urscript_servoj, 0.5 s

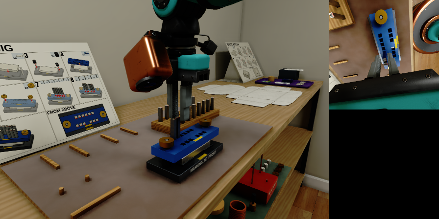R joints 12 -10 109 0 81 -100, 546 -102 118, 0 0 -100, -100 3 0, 19. Camera 288 272 258, 60 -75 -28, -79 -62 -1
servoj([0.2072, -0.1696, 1.8963, -0.0016, 1.4119, -1.7476])
rq_move(212)

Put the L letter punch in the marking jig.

servoj([0.3514, -0.0689, 1.7389, -0.0012, 1.4696, -1.8917])
